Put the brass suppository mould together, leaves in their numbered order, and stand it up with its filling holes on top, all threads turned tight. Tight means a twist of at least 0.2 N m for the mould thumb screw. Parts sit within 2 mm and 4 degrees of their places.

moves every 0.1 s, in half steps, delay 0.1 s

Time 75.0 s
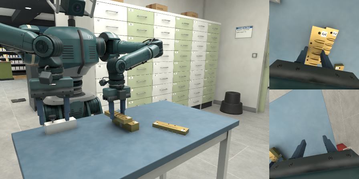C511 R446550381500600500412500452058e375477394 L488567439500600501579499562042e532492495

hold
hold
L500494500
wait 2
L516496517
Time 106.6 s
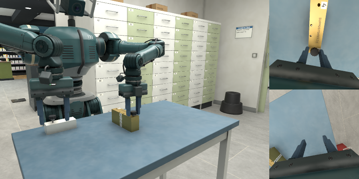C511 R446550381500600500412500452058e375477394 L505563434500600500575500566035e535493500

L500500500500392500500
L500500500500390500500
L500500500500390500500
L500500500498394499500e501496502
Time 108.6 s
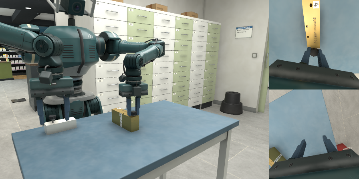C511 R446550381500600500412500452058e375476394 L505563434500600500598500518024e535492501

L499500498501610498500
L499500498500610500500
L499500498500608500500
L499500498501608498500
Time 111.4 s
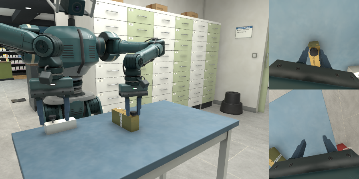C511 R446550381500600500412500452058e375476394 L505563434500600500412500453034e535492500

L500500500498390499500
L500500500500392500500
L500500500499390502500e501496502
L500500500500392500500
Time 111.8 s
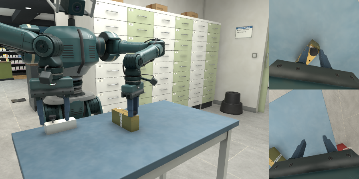C511 R446550381500600500412500452058e375476394 L505563434500600500472501404034e535492500

L500500500500392500500
L500500500498392499500
L502500501498390499500
L500500500500390500500
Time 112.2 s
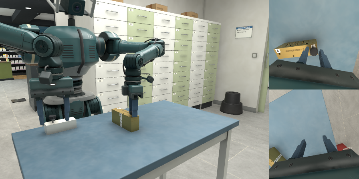C511 R446550381500600500412500452058e375476394 L505563434500600500548500412034e535492500

L500500500500390500500
L498500499500392500500
L500500500498390499500
L500500500498392499500e501496502
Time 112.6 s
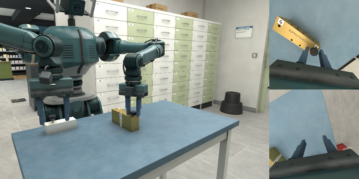C511 R446550381500600500412500452058e375476394 L505563434500600501596500473034e535493500

L500500500500392500500
L500500500500390500500
L500500500500392500500
L500500500500392500500
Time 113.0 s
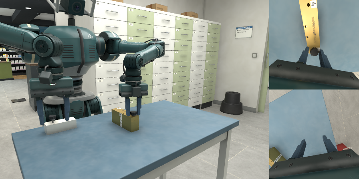C511 R446550381500600500412500452058e375476394 L505563434500600500591500541034e535493500

L500500500500392500500
L500500500500390500500e501496502
L500500500498390499500
L500500500500390500500
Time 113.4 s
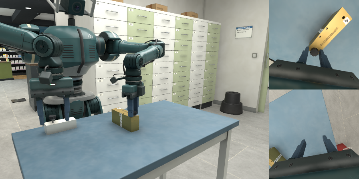C511 R446550381500600500412500452058e375476394 L505563434500600500535500594034e535493500

L500500500500394500500
L500500500500420500500
L500500500500450500480
L500500500500482500500
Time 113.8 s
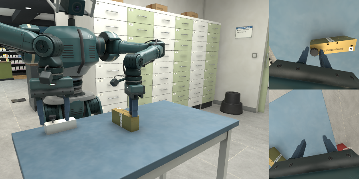C511 R446550381500600500412500452058e375476394 L505563434500600500462500592034e535494500

L500502500500508500500
L501500498500534500500
L500500500500554500500
L500502500500578500500
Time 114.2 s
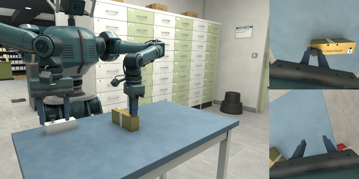C511 R446550381500600500412500452058e375476394 L505563434500600500472500596024e535494500

L501502498500598500500
L501502498500606500500
L501502498500608500500
L501502498500610500500e500492500
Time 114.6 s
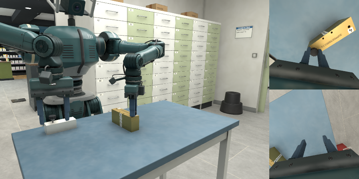C511 R446550381500600500412500452058e375476394 L505563434500600500530500595024e535494501

L501502498500608500500
L501502498500608500500
L501502498501608498500
L501502498501608498500
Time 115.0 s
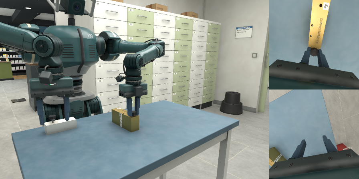C511 R446550381500600500412500452058e375476394 L505563434500600500593500537024e535492501

L501502498501610498500
L501502498500610500500
L499502498500608500500
L499502498501608498500
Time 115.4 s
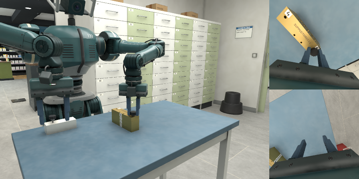C511 R446550381500600500412500452058e375476394 L505563434500600500591500460024e535493501

L499502498501608498500
L499502498500610500500
L499500498500608500500
L499500498502608501500
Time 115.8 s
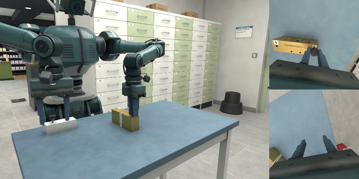C511 R446550381500600500412500452058e375476394 L505563434500600500537500407024e535492500

L499502498502610501500
L499502498500610500500
L498500499500610500500e499490496
L498500499500608500500
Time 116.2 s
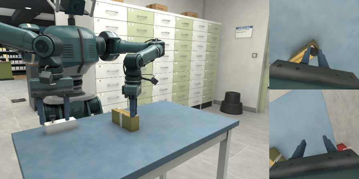C511 R446550381500600500412500452058e375476394 L505563434500600500469500405024e535492500

L498500499500608500500
L498500499501608498500
L498500499501608498500
L498500499502608499500
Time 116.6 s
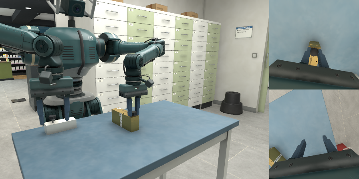C511 R446550381500600500412500452058e374477395 L505563434500600500407500464024e535492500

L500500500502602499500
L500500500500566500500
L500500500500526500500
hold
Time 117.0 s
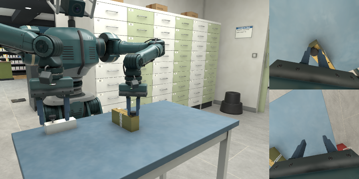C511 R446550381500600500412500452058e374477395 L505563434500600500402500521024e535492500

hold
L500500500500488500511
L500500500500472500500
L500500500500438500500
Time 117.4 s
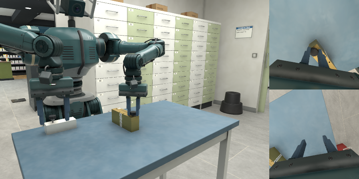C511 R446550381500600500412500452058e375477395 L505563434500600500402500519024e535492500

L500500500500408500500
L500502500500394500500
L500502500500392500500
L500500500500390500500
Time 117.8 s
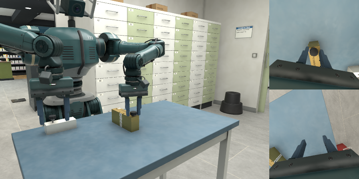C511 R446550381500600500412500452058e375477395 L505563434500600500407500462035e535492500

L500500500500390500500
L500500500500390500500
L500500500498390499500e501494502
L500500500498390499500
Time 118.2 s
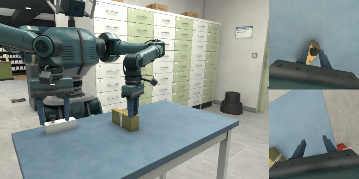C511 R446550381500600500412500452058e375477395 L505563434500600500471500404035e535493500

L500500500500390500500
L500502500500392500500
L500500500500390500500
L500500500500392500500
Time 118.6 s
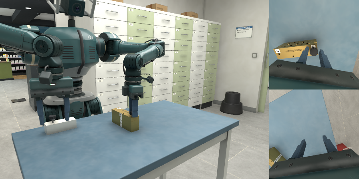C511 R446550381500600500412500452058e375477394 L505563434500600500548500412035e535493500

L500500500500390500500
L500500500498390499500
L500500500498392499500e501494502
L500500500500392500500
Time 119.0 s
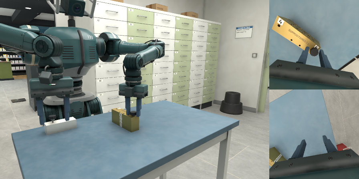C511 R446550381500600500412500452058e375477395 L505563434500600500596500473035e535493500

L500498500500392500500
L500500500500390500500
L500500500498390499500
L500500500500388500500
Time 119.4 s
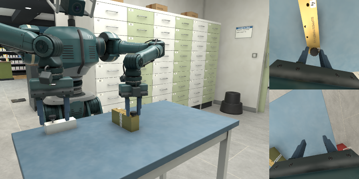C511 R446550381500600500412500452058e375477394 L505563434500600500587500550035e535493500

L500500500500392500500
L500500500500392500500
L500500500500390500500e500498500
L500500500500390500500
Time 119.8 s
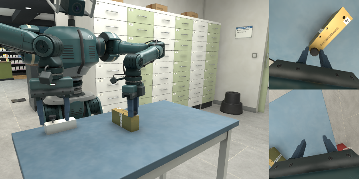C511 R446550381500600500412500452058e375477394 L505563434500600500526500597035e535494500

L500500500500396500500
L500500500500422500500
L500500500500448500479
L500500500500480500500
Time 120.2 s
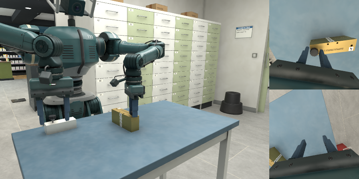C511 R446550381500600500412500452058e375477394 L505563434500600500462500592035e535494500

L500500500500510500500
L500500500500534500500
L501500498500554500500
L501500498500578500500
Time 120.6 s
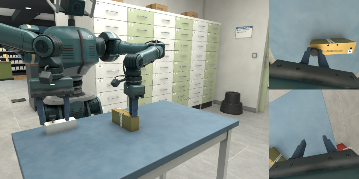C511 R446550381500600500412500452058e375477394 L505563434500600500471500596025e535494500

L501500498500598500500
L501500498500608500500e499492496
L501500498500610500500
L501500498500612500500
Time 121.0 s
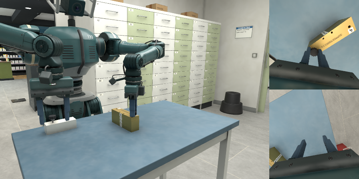C511 R446550381500600500412500452058e374478395 L505563434500600500540500591025e535494500

L501500498500610500500
L501500498500610500500
L501500498500612500500
L501500498500612500500e499494498
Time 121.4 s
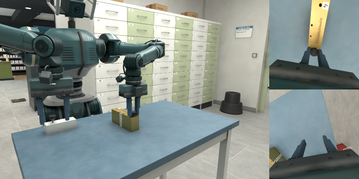C511 R446550381500600500412500452058e374478395 L505563434500600500594500535025e535494501

L501500498500610500500
L499500498500608500500
L499500498501610498500
L499500498501610498500
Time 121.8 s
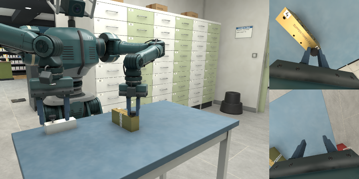C511 R446550381500600500412500452058e375477395 L505563434500600500594500467025e535493501

L499500498500610500500
L499500498500612500500
L499500498500608500500
L499500498500602500500
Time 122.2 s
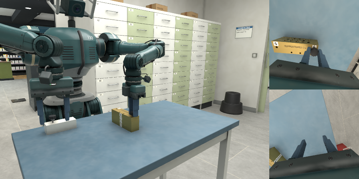C511 R446550381500600500412500452058e375477395 L505563434500600500532500405025e535493501

L499500498502592501500e497492495
L499500498502584501500
L498500499500580500500
L498500499500574500500
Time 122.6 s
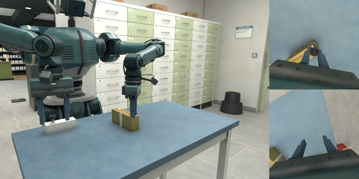C511 R446550381500600500412500452058e375477395 L505563434500600500469500405025e535492500

L498500499500570500500
L501500498500566500500
L501500498500560500500
L501500498500544500500
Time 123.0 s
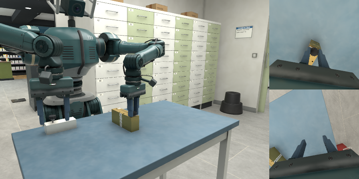C511 R446550381500600500412500452058e375477395 L505563434500600500429500430025e535493500

L499500498500528500500
L498500499500520500500
L498500499500518500500
L500500500500518500500
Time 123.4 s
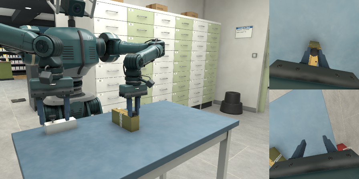C511 R446550381500600500412500452058e375477395 L505563434500600500416500445025e535493500

L500500500500516500500
L498500499500510500500
hold
hold
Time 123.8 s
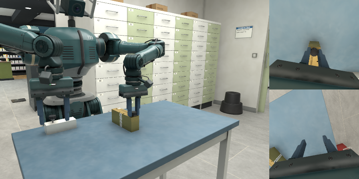C511 R446550381500600500412500452058e375477395 L505563434500600500412500452024e535493500

L498500499500528500500
L500500500500556500500
L500500500500570500500
L500500500500570500500
